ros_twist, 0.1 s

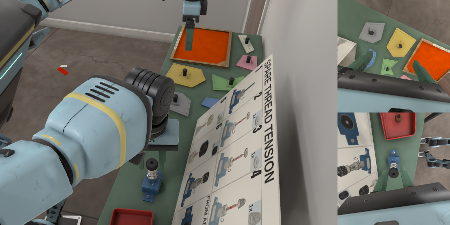R 520 -131 94, 1 0 -100, -100 -5 -1, 34. L 593 295 180, 0 0 -100, 0 100 0, 110. Camera 567 -493 602, -2 72 -69, 100 6 3

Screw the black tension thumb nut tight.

right_twist: {linear: {x: 0.000, y: 0.000, z: 0.000}, angular: {x: 0.00, y: 0.01, z: 2.17}}
right_gripper: {position: 0.041}
left_twist: {linear: {x: 0.000, y: 0.000, z: 0.000}, angular: {x: 0.00, y: 0.00, z: 0.00}}
left_gripper: {position: 0.110}
